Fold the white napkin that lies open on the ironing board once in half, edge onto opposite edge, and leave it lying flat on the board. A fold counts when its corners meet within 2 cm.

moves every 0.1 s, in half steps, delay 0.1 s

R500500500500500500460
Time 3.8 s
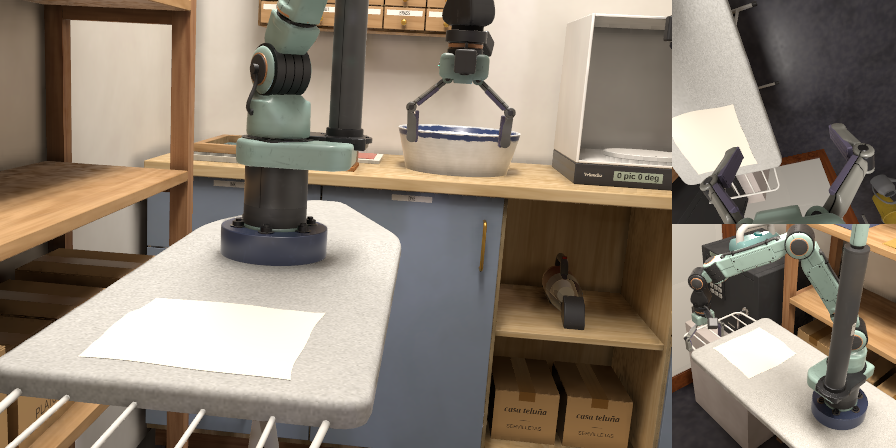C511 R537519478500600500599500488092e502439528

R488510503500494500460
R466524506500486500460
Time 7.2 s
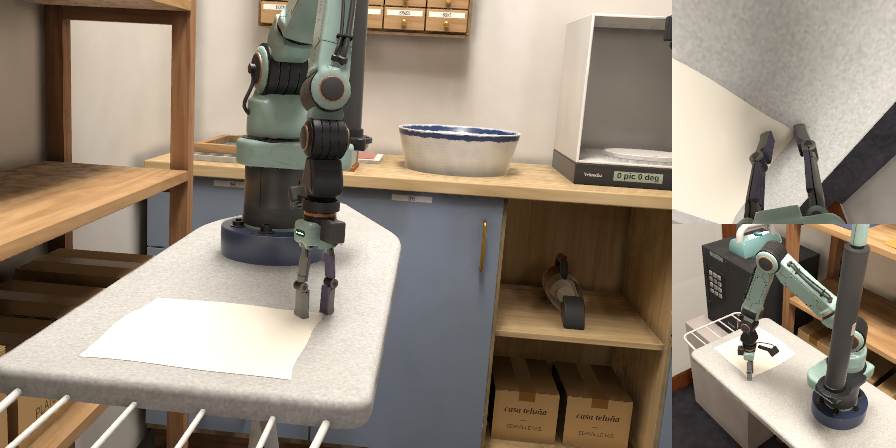C511 R498569482499600499580501560019e501456506

R498506501501498497492
R497506499
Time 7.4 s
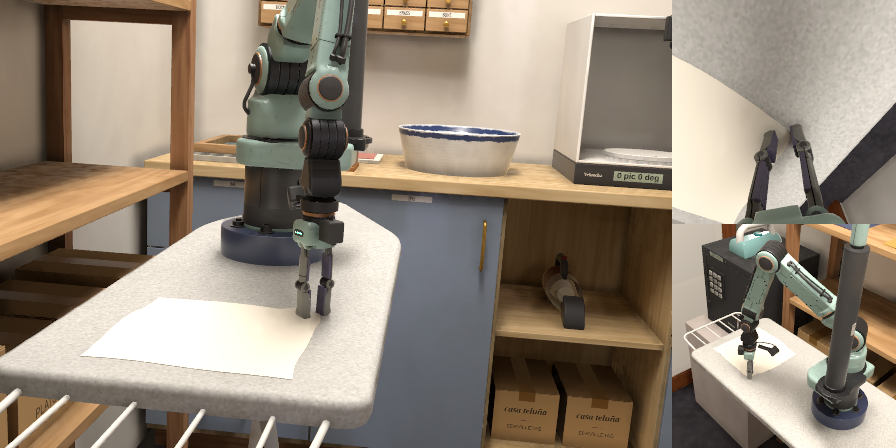C511 R497569482499600499580501560012e501456506

R498504501502500499496
R497504499
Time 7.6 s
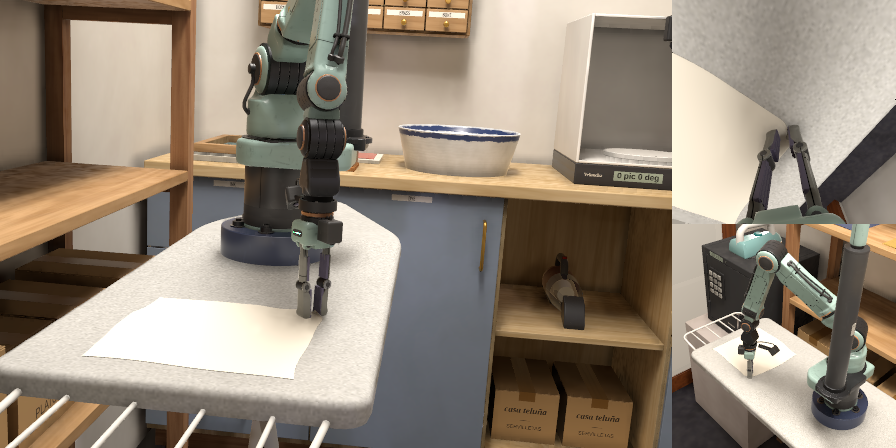C511 R497569482499600499580501560007e501456506

hold
R497506499502500499495
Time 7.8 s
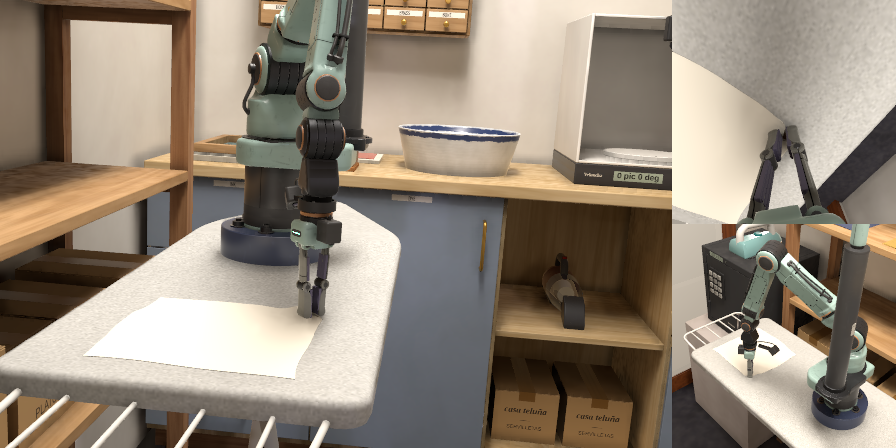C511 R497569482499600499580501560007e501456506

R496504498
R496504498
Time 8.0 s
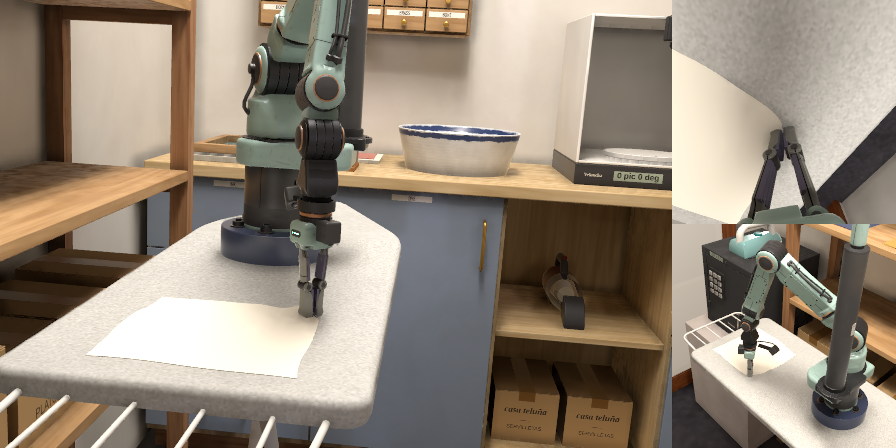C511 R497569482500600499580501560002e501456506

hold
hold
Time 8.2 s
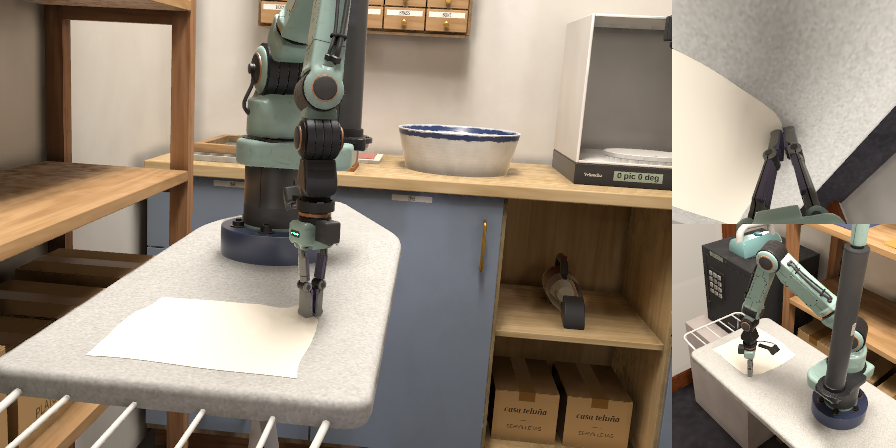C511 R497569482500600500580500560002e500456506

R497484495503494498500
R492468486504488495500
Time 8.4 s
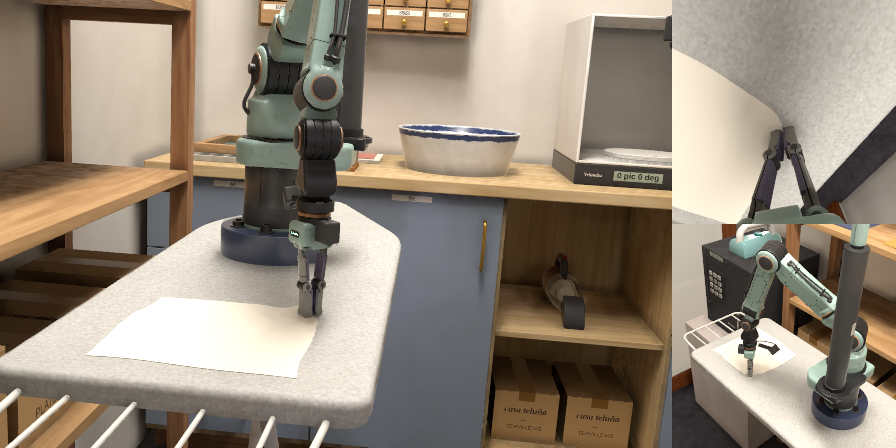C511 R497569482500600500580500560002e500456506

R489454474508474493500
R488450463507462492500
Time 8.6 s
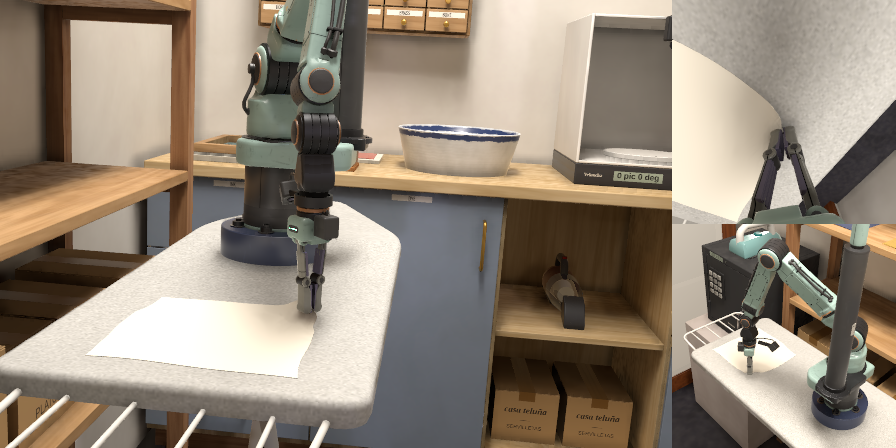C511 R496567480501600501577498563002e499455506

R490454448509448492500
R490460439509436492500
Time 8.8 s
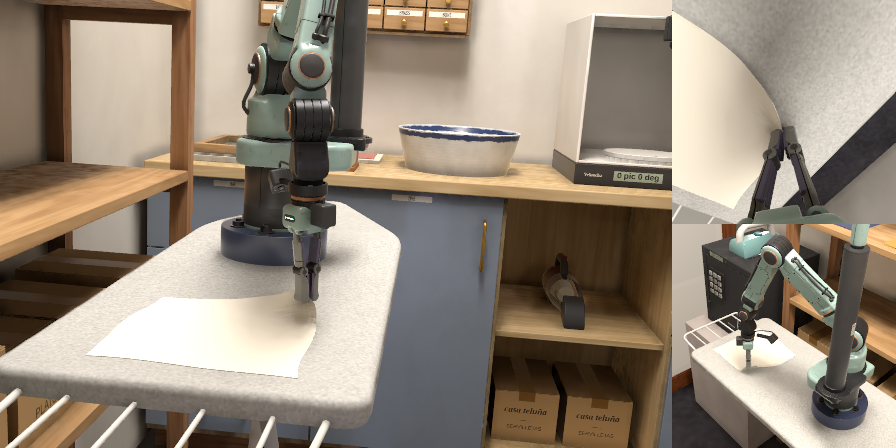C511 R495563477503600504570495571002e497453507

R489466425510424494500
R489474418510414494500
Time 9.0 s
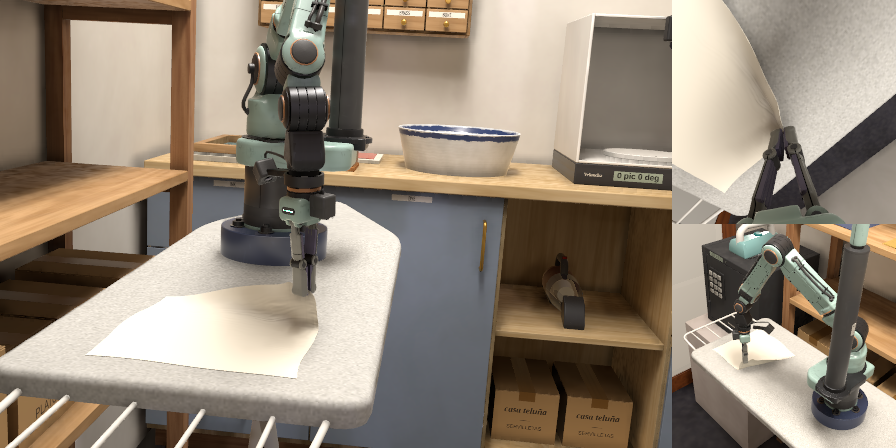C511 R494559472504600507556492582002e496453506

R491482413511408496500
R493490409512404497500
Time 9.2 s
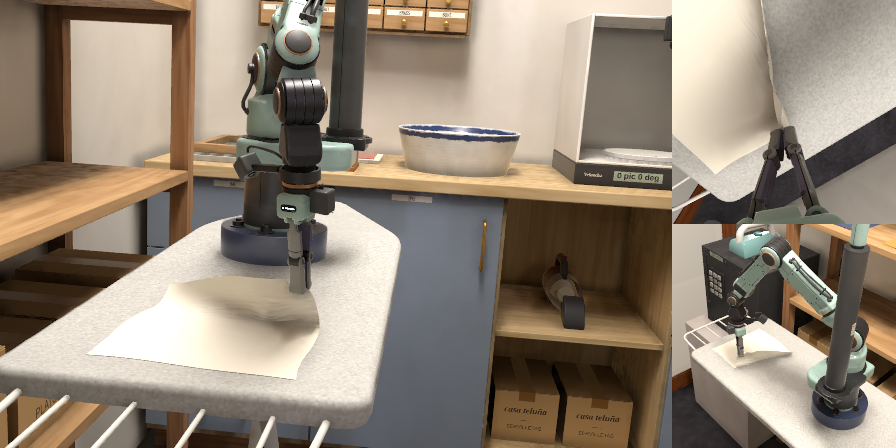C511 R494557466504599511535488593002e495455504

R493498409511404498500
R496506410512406500500
